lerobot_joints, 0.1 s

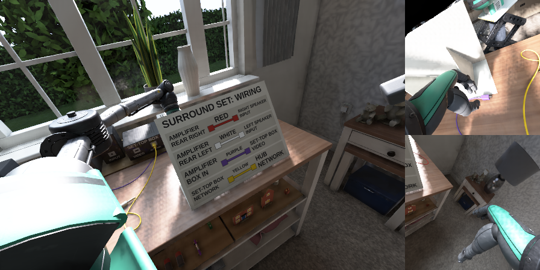R joints 71 17 -42 111 29 -114 51, 535 -40 198, 0 1 -100, 100 0 0, 96, tips 15 -12 123, 21 106 124, 4 106 125, -13 107 122, -28 104 102. L joints 98 78 -88 60 -58 109 76, 408 529 100, -20 2 -98, 8 100 0, 22, tips 15 -28 124, 24 -65 125, 6 -65 125, -10 -40 66, -21 -39 60. Torso joints 164. Base. Head 46 25. Camera 167 66 464, 52 65 -55, 70 -70 -16
{"right_j1.pos": 71.2, "right_j2.pos": 16.8, "right_j3.pos": -42.3, "right_j4.pos": 111.4, "right_j5.pos": 28.8, "right_j6.pos": -113.6, "right_j7.pos": 50.8, "right_grip.pos": 100, "right_thumb_x.pos": 15.0, "right_thumb_y.pos": -12.0, "right_thumb_z.pos": 123.1, "right_index_x.pos": 21.1, "right_index_y.pos": 105.7, "right_index_z.pos": 124.2, "right_middle_x.pos": 4.0, "right_middle_y.pos": 106.2, "right_middle_z.pos": 125.3, "right_ring_x.pos": -12.5, "right_ring_y.pos": 106.7, "right_ring_z.pos": 121.6, "right_little_x.pos": -28.1, "right_little_y.pos": 104.4, "right_little_z.pos": 102.2, "left_j1.pos": 98.1, "left_j2.pos": 77.5, "left_j3.pos": -88.0, "left_j4.pos": 59.8, "left_j5.pos": -57.9, "left_j6.pos": 109.4, "left_j7.pos": 76.1, "left_grip.pos": 23, "left_thumb_x.pos": 15.0, "left_thumb_y.pos": -27.8, "left_thumb_z.pos": 124.2, "left_index_x.pos": 23.8, "left_index_y.pos": -65.2, "left_index_z.pos": 125.5, "left_middle_x.pos": 6.5, "left_middle_y.pos": -65.3, "left_middle_z.pos": 125.3, "left_ring_x.pos": -10.1, "left_ring_y.pos": -40.2, "left_ring_z.pos": 66.0, "left_little_x.pos": -21.0, "left_little_y.pos": -38.9, "left_little_z.pos": 60.0, "t1.pos": 164.1, "forward.pos": 0.0, "left.pos": 0.0, "turn_left.pos": 0.0, "pan.pos": 45.9, "tilt.pos": 24.7}

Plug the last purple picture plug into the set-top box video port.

{"right_j1.pos": 71.2, "right_j2.pos": 16.8, "right_j3.pos": -42.3, "right_j4.pos": 111.4, "right_j5.pos": 28.8, "right_j6.pos": -113.6, "right_j7.pos": 50.8, "right_grip.pos": 100, "right_thumb_x.pos": 14.9, "right_thumb_y.pos": -11.9, "right_thumb_z.pos": 123.1, "right_index_x.pos": 21.1, "right_index_y.pos": 105.6, "right_index_z.pos": 124.3, "right_middle_x.pos": 3.9, "right_middle_y.pos": 106.2, "right_middle_z.pos": 125.3, "right_ring_x.pos": -12.6, "right_ring_y.pos": 106.7, "right_ring_z.pos": 121.6, "right_little_x.pos": -28.2, "right_little_y.pos": 104.3, "right_little_z.pos": 102.2, "left_j1.pos": 95.9, "left_j2.pos": 76.2, "left_j3.pos": -88.9, "left_j4.pos": 61.2, "left_j5.pos": -59.8, "left_j6.pos": 109.7, "left_j7.pos": 69.3, "left_grip.pos": 24, "left_thumb_x.pos": 15.0, "left_thumb_y.pos": -27.6, "left_thumb_z.pos": 124.2, "left_index_x.pos": 23.8, "left_index_y.pos": -65.3, "left_index_z.pos": 125.5, "left_middle_x.pos": 6.5, "left_middle_y.pos": -65.0, "left_middle_z.pos": 125.8, "left_ring_x.pos": -10.1, "left_ring_y.pos": -40.3, "left_ring_z.pos": 66.0, "left_little_x.pos": -20.7, "left_little_y.pos": -38.8, "left_little_z.pos": 60.0, "t1.pos": 164.1, "forward.pos": 0.0, "left.pos": 0.0, "turn_left.pos": 0.0, "pan.pos": 46.0, "tilt.pos": 24.8}
